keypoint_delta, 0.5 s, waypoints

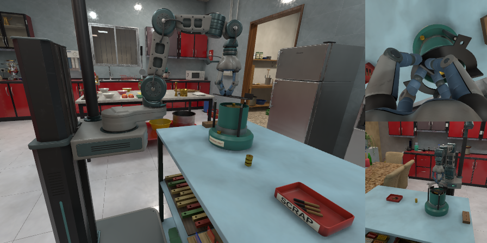R 208 97 819, 0 100 0, 82 0 57, 33, tips 0 -24 155, 9 0 157, 0 27 157, -8 0 157. Base. Camera 374, 1 29 96, 100 -2 0

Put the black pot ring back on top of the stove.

R501519500513500510489499492t500530483i454501452m500449457r546501451 B500500500
